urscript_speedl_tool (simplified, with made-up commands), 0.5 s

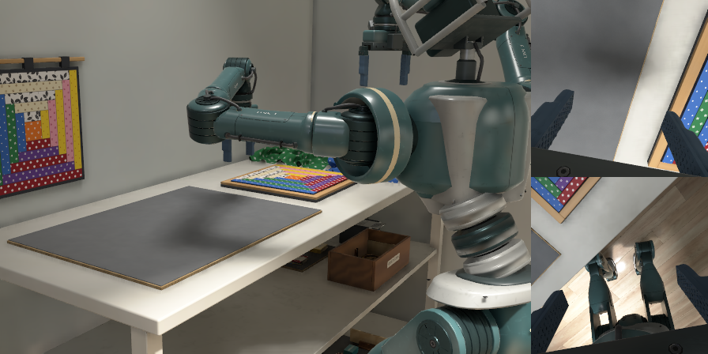R 294 108 1541, 0 100 0, 89 0 45, 110. L -63 294 1537, 1 100 1, 53 -1 85, 89. Base. Camera 419, 0 22 97, 100 -1 0

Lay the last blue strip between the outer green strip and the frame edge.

halt
